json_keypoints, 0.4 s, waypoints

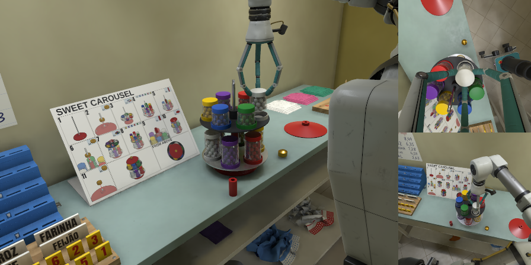R 487 -276 258, 0 -1 -100, -67 74 0, 43, tips 0 -26 199, 24 15 199, -25 15 199. Base. Camera -68 427 527, 70 -58 -41, -66 -75 -6
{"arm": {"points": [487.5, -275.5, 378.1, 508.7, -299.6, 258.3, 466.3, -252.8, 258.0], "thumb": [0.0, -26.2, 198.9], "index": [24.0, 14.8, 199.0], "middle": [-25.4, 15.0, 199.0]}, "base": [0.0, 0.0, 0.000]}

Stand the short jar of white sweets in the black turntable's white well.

{"arm": {"points": [486.3, -275.9, 356.9, 502.5, -293.7, 236.9, 469.9, -257.9, 236.9], "thumb": [0.0, -10.8, 194.7], "index": [3.9, 2.9, 192.1], "middle": [-4.5, 2.5, 192.8]}, "base": [-0.3, 0.2, 0.000]}
